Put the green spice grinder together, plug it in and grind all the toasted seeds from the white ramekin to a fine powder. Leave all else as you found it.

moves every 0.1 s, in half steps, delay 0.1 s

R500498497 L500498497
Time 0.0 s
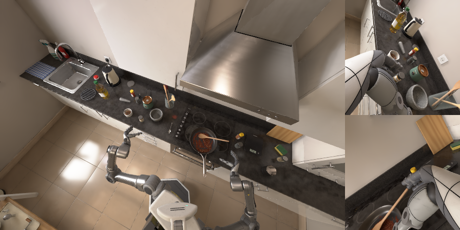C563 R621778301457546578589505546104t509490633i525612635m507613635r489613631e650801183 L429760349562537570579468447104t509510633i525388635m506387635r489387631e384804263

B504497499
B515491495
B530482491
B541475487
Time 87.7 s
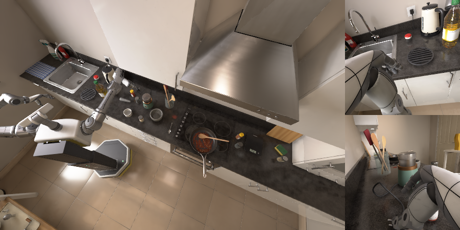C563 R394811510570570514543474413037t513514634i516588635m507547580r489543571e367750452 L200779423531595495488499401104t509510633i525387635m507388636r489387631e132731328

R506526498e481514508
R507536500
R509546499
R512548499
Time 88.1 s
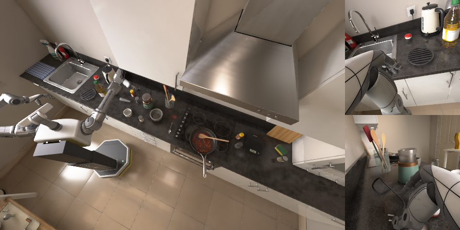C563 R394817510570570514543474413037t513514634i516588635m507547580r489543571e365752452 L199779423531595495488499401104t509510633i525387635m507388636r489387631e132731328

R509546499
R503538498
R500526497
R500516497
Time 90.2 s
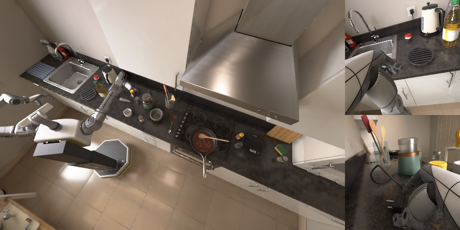C563 R396828511570570514543474413027t514520634i516580636m507547580r489543571e363761453 L200779423531595495488499401104t509510633i525387635m507388636r489387631e132731328

Rt502526493i504473491m500500497r500501498
R502500499t505545484i507459481r500500497
R502496499t506549481i508454477m500500496r500500497
R502488499t506550480i508450475m500500497r500500497
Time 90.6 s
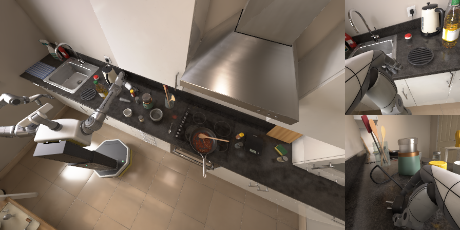C563 R396828511570570514543474413026t514520633i517578636m507547578r489544569e363761453 L200779423531595495488499401104t509510633i525387635m507388636r489387631e132731328

R500474497t505548481i509449474m500500497r500500497
R500458497t504544483i510445473m500500497r500500497
R502448496501498502500t503540484i510442472m500500497r500500497
R505446497505498507500t503539484m500500497r500501497
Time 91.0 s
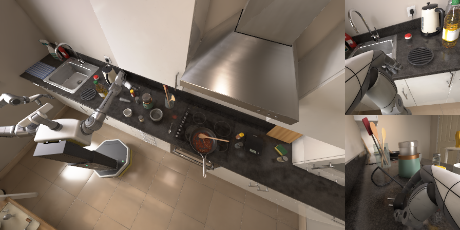C563 R396823511570570514543474413022t515528633i516584635m507547574r489544566e364757453 L200779423531595495488499401104t509510633i525387635m507388636r489387631e132731328

R508450497511496512500t503539484m500500497r500501497
R513456498515494519500t503539484m500500497
R519462499520492522500t503539484m500500497r500501498
R520468498523490526500t503539484m500501498
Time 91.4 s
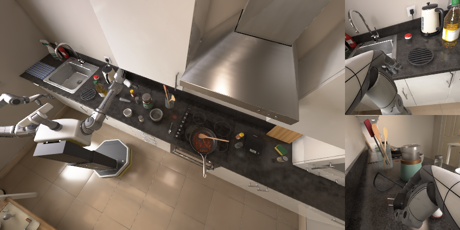C563 R397813511562575522548486414022t515528633i516584635m507547570r489545562e375744448 L200779423531595495488499401104t509510633i525387635m507388636r489387631e132731328

R520470498524488527500t503539484m500501498r499501499
R520470498524488527500t502539484m500501499r499501499
R520470498524490527500t502539484
R519470499525490529500t502539484
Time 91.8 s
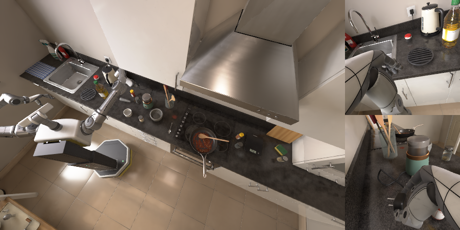C563 R400808512547580538555507417023t515528633i516584635m507548568r489546561e385737440 L200779423531595495488499401104t509510633i525387635m507388636r489387631e132731328

R520472498525488529500t502539484
R520472498525488529500t502539484
R520472498525488529500t502539484
R520472498524488527500t502539484
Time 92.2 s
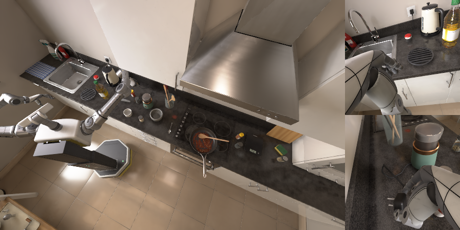C563 R404802513525579556557535426023t515528633i516584635m507548568r488546560e402732425 L200779423531595495488499401104t509510633i525387635m507388636r489387631e132731328

R520474498524488527500t501539484i510441471
R520476498525488529500t501539484
R526476499525488529500t501539484
R530476498525488529500t501538484
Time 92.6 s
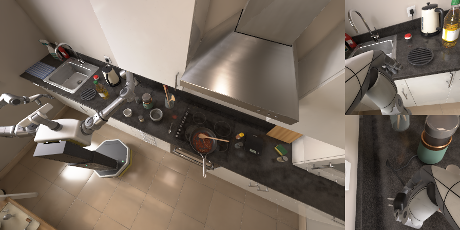C563 R407797514505571570553558438023t515528633i516585635m507548568r488546560e412732413 L200779423531595495488499401104t509510633i525387635m507388636r489387631e132731328

R537478496525488529500t501538484
R544482496525488529500t501538484
R553482495527488528500t500538484
R560484495527488528500t500538484
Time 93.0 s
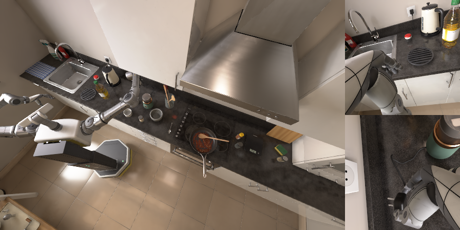C563 R414792515486557581544577453023t515528633i516585635m507548568r488546560e420735401 L200779423531595495488499401104t509510633i525387635m507388636r489387631e132731328

R565486496527488528500t500538484
R570488495525488529500t500538484
R571488497523490526500t500538484
R566490500523490523500t500538484
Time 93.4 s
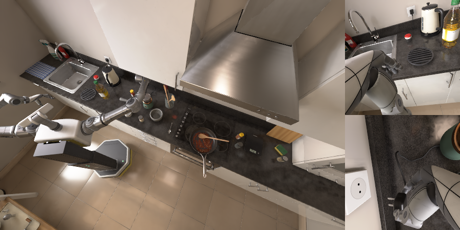C563 R426789515470539587530591470023t515528633i516585635m507548568r488546560e425739393 L200779423531595496488499401104t509510633i525387635m507388636r489387631e132731328

R556492510520492518500t499538484i509441472
R544494518514496512500t499538484
R527498525508498504500t499538484
R517500527t499538484
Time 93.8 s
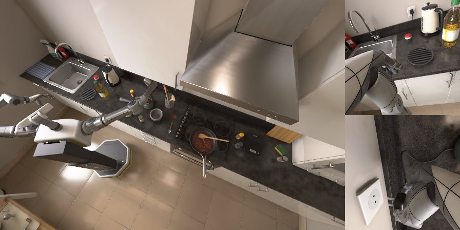C563 R436787517462526589521596481023t515528633i517585635m507548568r488546560e425742394 L200779423530595496488499401104t509510633i525387635m507388636r489387631e132731329

R509498523503500500500t499538484
R506496513t499538484
R503496505t499538484
Rt499538484
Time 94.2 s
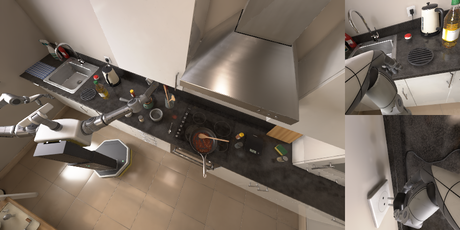C563 R439787522462524589520596482023t515528633i517585635m507548568r488546560e423745399 L200779423530595495488499401104t509510633i525387635m507388636r489387631e132731329

R497498500t499538484
Rt499538484e496494505
Rt499538484
Rt499538484
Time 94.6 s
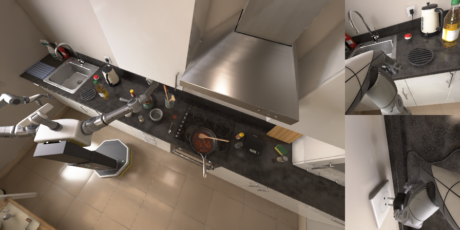C563 R439788522462524589520596482023t515528633i517585635m507548568r488546560e423745400 L200779423530595495488499401104t509510633i525387635m507388636r489387631e132731328

Rt499538484
Rt499538484
Rt499538484
R498496497t499538484
R496496498t498538484
Rt498538484
Rt498538484
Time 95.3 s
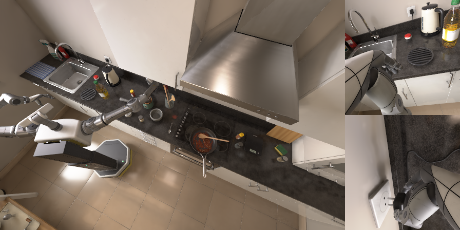C563 R439787522462524589520596482023t515528633i517585635m507548568r488546560e423744400 L200779423530595495488499401104t509510633i525387635m507388636r489387631e132731328

Rt498538484
Rt498538484
R500498500499498498500t498538484
R501500504496494498500t498538484
R501500509496494498500t498538484
R501500509496496498500t498538484
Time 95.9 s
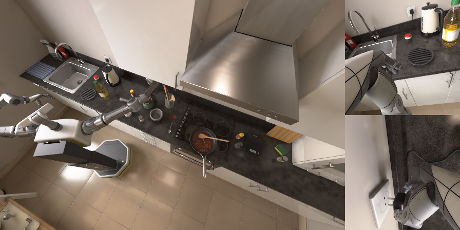C563 R439788523460526588521596482023t515528633i517585635m507548568r488546560e422745401 L200779423530595495488499401104t509510633i525387635m507388636r489387631e132731329

R501498509t498538484
R502498506t498538484
R502498503502500499500t498538484
R501498502t498538484
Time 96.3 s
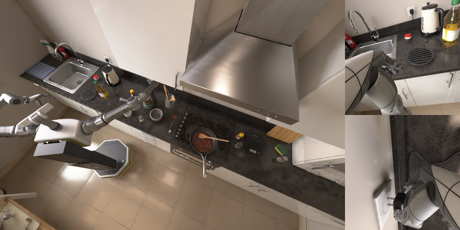C563 R440788525459528587522595480023t515528633i517585635m507548568r488546560e421746405 L200779423530595495488499401104t509510633i525387635m507388636r489387631e132731328

R500496503t498538484
Rt497538484i508440471
Rt497538484
Rt497538484
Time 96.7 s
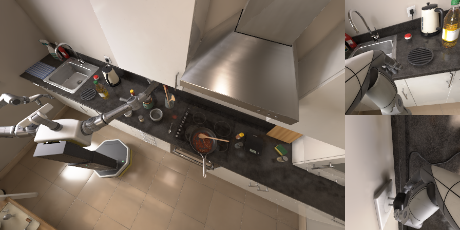C563 R440788526459528587523595480023t515528633i517585635m507548568r488546560e420747406 L200779423530595496488499401104t509510633i525387635m507388636r489387631e132731329

R502496499t497538484
Rt497538484
Rt497538484
R502494499t497538484
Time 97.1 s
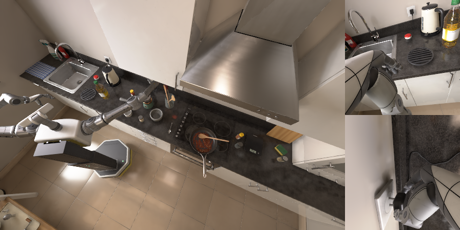C563 R440788526459528587523595480023t515528633i517585635m507548568r488546560e420747407 L200779423530595495488499401104t509510633i525387635m507388636r489387631e132731328

R502494503t497538484
R503494508502502499500t497538484
R504496512502504499500t505542481i509443476
R506496515502506499500t505541481
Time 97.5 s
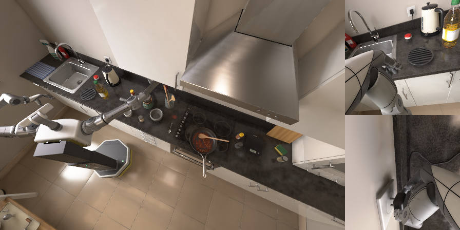C563 R440788527459528587523595480022t515529633i516586635m507548568r488546560e419748408 L200779423530595496488499401104t509510633i525387635m507388636r489387631e132731328

R507498520500506500500t504541481
R508498521500506500500t504540482i511442476
R510500522501506502500t504539482i511441475
R512500524503506500500t504539482i511441476
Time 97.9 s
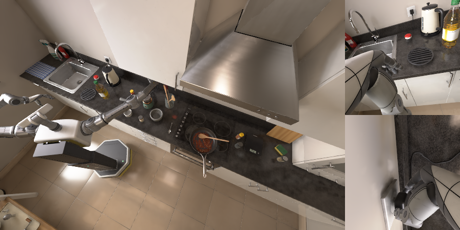C563 R441788529462529588523595479021t516531632i514588635m507548568r488546560e417749412 L199779422531595496488499401104t509510633i525387635m507388636r489387631e132731329

R512502524503506500500t504538482
R510502522t504537482i511440476
Rt504537482
R513504518t504536483
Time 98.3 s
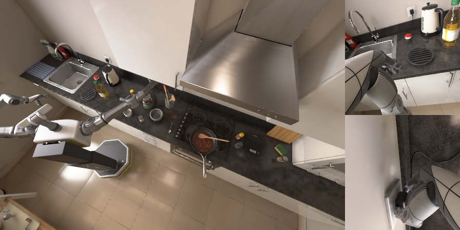C563 R441787531463529589523595479020t516533632i514589634m507548568r488546560e416750414 L199779422531595496488499401104t509510633i525387635m507388636r489387631e132731329

R513504518t504536483
Rt504536483
Rt504536483
Rt504536483
R511504516t504536483
R510504515t504536483
R509504509t504536483
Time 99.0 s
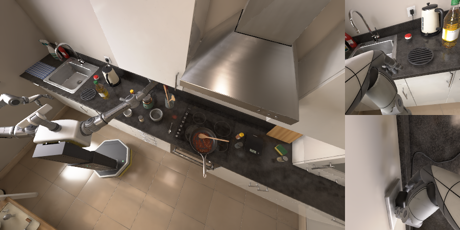C563 R441787531463528589523595479020t516533631i514590634m507548568r488546560e416750414 L199779422531595496488499401104t509510633i525387635m507388636r489387631e132731329

R505504504501502502500t504536483
R503504498501500502500t504536483
R500502493t504536483
R500502490500498503500t504536483
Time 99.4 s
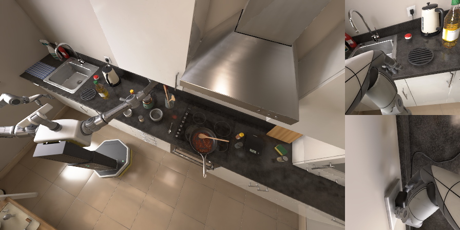C563 R441787530463528589523595480020t516533632i514589634m507548568r488546560e418748411 L199779423531595495488499401104t509510633i525387635m507388636r489387631e132731329

R500502490t504537482
Rt504537482
R499502491500500500500t504537482
Rt504537482
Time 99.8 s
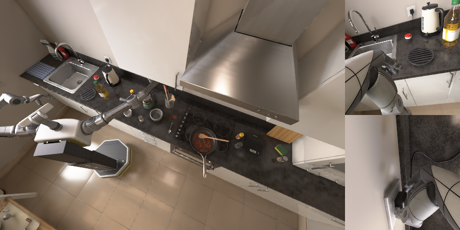C563 R441787530462528588522595480020t516533632i515589635m507548568r488546560e418748411 L200779423530595495488499401104t509510633i525387635m507388636r489387631e132731328

Rt504537482
Rt503529488i506453486
Rt501510497i502483499
Rt500499500i498500500
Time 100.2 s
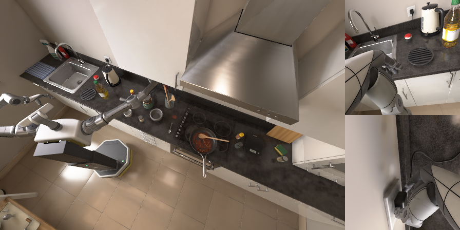C563 R441788530462527589522595480020t516532632i517589635m507548568r488546560e418748410 L200779423530595495488499401104t509510633i525387635m507388636r489387631e132731328

Ri493507499
Rt500501499
Rt500501499i498506499
Rt500499499i499504500
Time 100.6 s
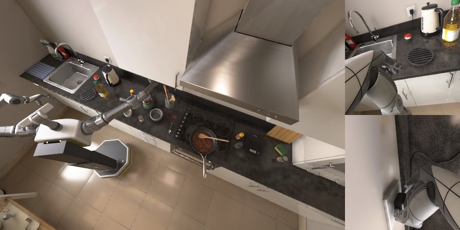C563 R441788529462527589522595480024t515529632i516589635m507548568r488546560e419748410 L200779423530595495488499401104t509510633i525387635m507388636r489387631e132731328

Rt499492501i500506501m500499504r500499503
Rt497483502i500508501m500499506r500499506
Rt497480502i501505501m500500506r500499507
Rt498489501i501501500m500500507r501499506
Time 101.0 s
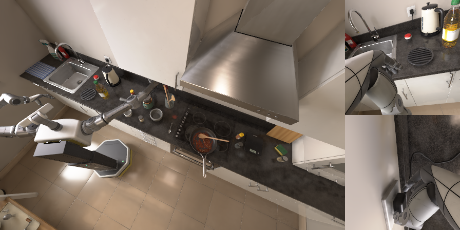C563 R441788529462528588522595479039t513517633i516598635m507547572r489545564e418748410 L200779423530595495488499401104t509510633i525387635m507388636r489387631e132731328

Ri500498500m500500506r501499505
R498496497t500501500i500497500m500499505
Ri500497500r500499503
Ri500497500
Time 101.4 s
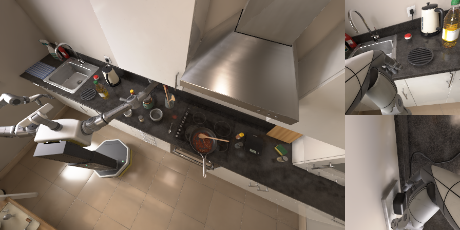C563 R441788529462528588522595480045t512510634i516595635m507547580r489544571e418748410 L200779423530595495488499401104t509510633i525387635m507388636r489387631e132731328

Ri500497500
Ri500497500
hold
Ri500498500
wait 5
R501494492t499496500i500505500
R504492485501500502500t499492500i500508500
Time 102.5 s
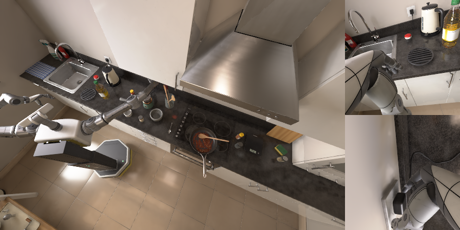C563 R441788529462528588522595480042t512510634i516591635m507547580r489543572e419748410 L200779423530595495488499401104t509510633i525387635m507388636r489387631e132731328

R511488473t498489500i500511500
R514486461503500500500t498489500i500511500
R511482449503500500500t498489500i500511500
R500480441503500500500t498490499i500509499
